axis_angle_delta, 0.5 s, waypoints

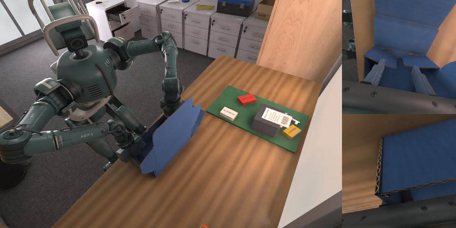R 497 -211 846, 50 -6 -87, 13 99 1, 9. L 518 20 904, 2 -2 -100, 99 -17 2, 59. Base. Camera 840 -462 1587, -39 55 -74, 85 52 -6

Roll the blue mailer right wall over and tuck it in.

right position: 0.1 -0.1 -1.6; rotation: 0.42 -0.14 0.90 0.6; gripper: 0.7
left position: 0.3 1.0 2.7; rotation: 0.05 -0.01 1.00 8.1; gripper: 6.0
base: 0.0 0.0 0.0
